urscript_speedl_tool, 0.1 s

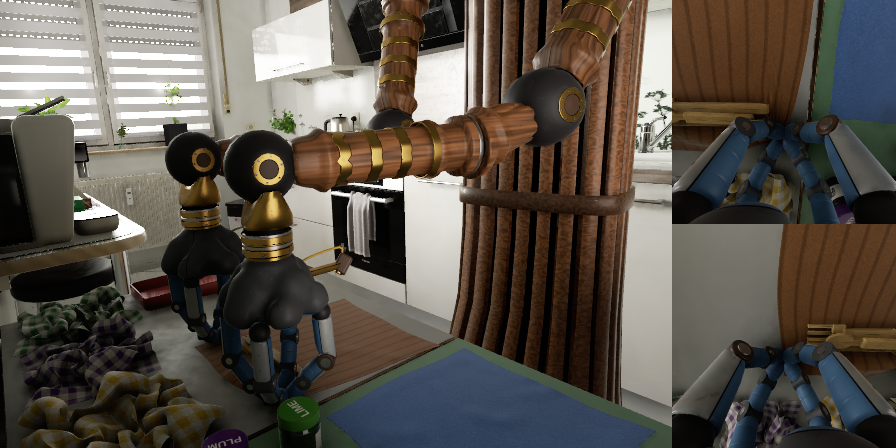R -216 325 694, 0 100 0, -15 0 -99, 4, tips 0 -13 175, 11 -1 174, 0 11 174, -10 -1 174. L -87 327 515, 0 100 0, 99 0 -14, 7, tips 0 14 173, 11 2 173, -2 -13 173, -10 0 172. Base. Camera 1100, -1 22 98, 100 5 0

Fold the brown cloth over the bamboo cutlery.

speedl(in_tool([0.000, 0.000, 0.000, 0.00, 0.00, 0.00]), a=5) # right
rq_move(241) # right
set_thumb([0.000, 0.024, -0.003]) # right
set_index([-0.017, 0.000, -0.001]) # right
set_middle([0.000, -0.023, 0.000]) # right
set_ring([0.024, 0.000, 0.000]) # right
speedl(in_tool([0.009, -0.001, -0.002, 0.00, 0.00, 0.00]), a=5) # left
rq_move(255) # left
set_thumb([0.000, -0.012, 0.006]) # left
set_index([0.000, 0.000, 0.000]) # left
set_middle([0.000, 0.000, 0.000]) # left
set_ring([0.000, 0.000, 0.000]) # left
set_base([0.000, 0.000, 0.00])
